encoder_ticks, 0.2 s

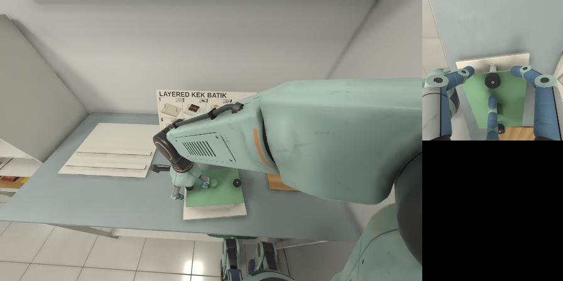R joints -50 8 114 -11 51 85, 255 309 909, 0 0 -100, 88 -48 0, 74, tips 0 -45 147, 39 22 146, -39 22 146. Torso joints 154. Base. Camera 59 216 1400, 64 5 -76, 8 -100 0
1475,2136,3349,1923,2631,3018,74,0,-45,147,39,22,146,-39,22,146,154,0,0,2048

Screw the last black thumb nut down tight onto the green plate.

1472,2122,3338,1926,2656,3016,74,0,-45,147,40,22,147,-39,23,147,154,0,0,2048
